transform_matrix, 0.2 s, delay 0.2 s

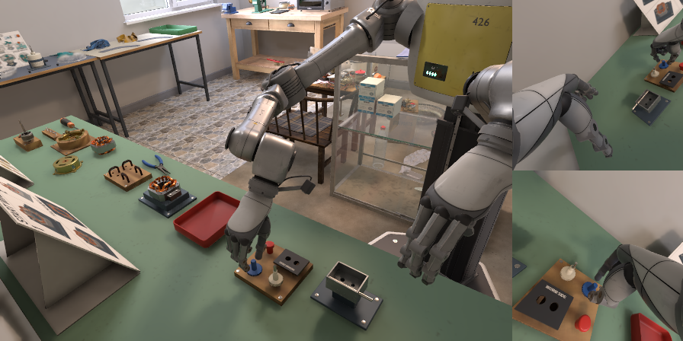R 766 9 47, 6 1 -100, 95 31 6, 13, tips 15 29 134, 16 71 135, 7 47 80, -11 44 72. L 608 292 227, 0 0 -100, -100 0 0, 104, tips 9 10 133, 25 -112 135, 6 -113 135, -11 -113 131. Camera 985 457 587, -41 -74 -53, -84 53 -8
right matrix: -0.311 0.949 0.056 0.766 0.951 0.311 0.010 0.009 -0.008 0.056 -0.998 0.047; gripper: 0.013; thumb: 0.015 0.029 0.134; index: 0.016 0.071 0.135; middle: 0.007 0.047 0.080; ring: -0.011 0.044 0.072
left matrix: 0.000 -1.000 -0.002 0.608 -1.000 0.000 -0.001 0.292 0.001 0.002 -1.000 0.227; gripper: 0.104; thumb: 0.009 0.010 0.133; index: 0.025 -0.112 0.135; middle: 0.006 -0.113 0.135; ring: -0.011 -0.113 0.131

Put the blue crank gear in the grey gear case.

right matrix: -0.311 0.949 0.055 0.767 0.950 0.311 0.010 0.009 -0.007 0.056 -0.998 0.047; gripper: 0.007; thumb: 0.016 0.035 0.134; index: 0.016 0.067 0.135
left matrix: 0.000 -1.000 -0.002 0.608 -1.000 0.000 0.000 0.292 0.000 0.002 -1.000 0.227
